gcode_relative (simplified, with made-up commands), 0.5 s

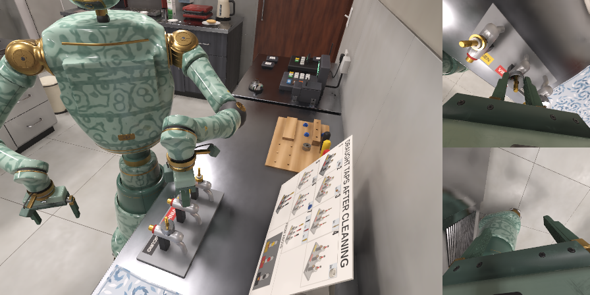R 327 -250 822, 0 0 -100, 0 -100 0, 110. L 511 171 1024, 0 0 -100, 100 -1 0, 32. Base. Camera 987 142 1561, -76 20 -61, 24 97 2

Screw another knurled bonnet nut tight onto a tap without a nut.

T2 G91 G1 X0.1 Y0.0 Z0.4 A0.0 B0.0 C0.9 S43.6
